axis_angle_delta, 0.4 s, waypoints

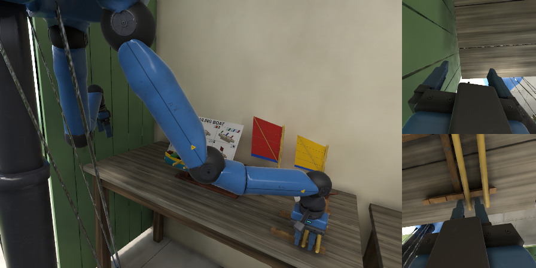R 517 -520 30, 17 4 -98, 26 -97 0, 28. L 304 501 173, 22 7 -97, 1 -100 -7, 94. Base. Camera -177 -715 529, 68 68 -26, 72 -69 7

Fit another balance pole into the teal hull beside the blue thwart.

right position: 0.0 0.0 -0.6; rotation: -0.69 -0.72 -0.03 0.1; gripper: 0.0
left position: 0.0 0.0 0.0
base: 0.0 0.0 0.0
